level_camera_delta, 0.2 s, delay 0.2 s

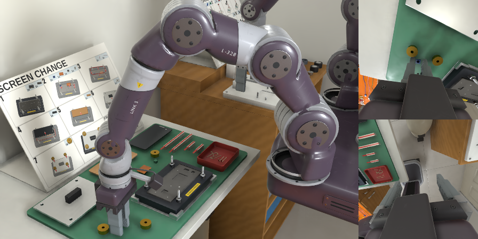R 215 506 1209, 0 100 0, 54 0 84, 94. L -129 659 735, 0 100 0, 36 0 93, 20. Base. Camera 682, 0 47 88, 100 -1 0

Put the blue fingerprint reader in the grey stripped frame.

R500500500 L500503500500500500500 B500500500
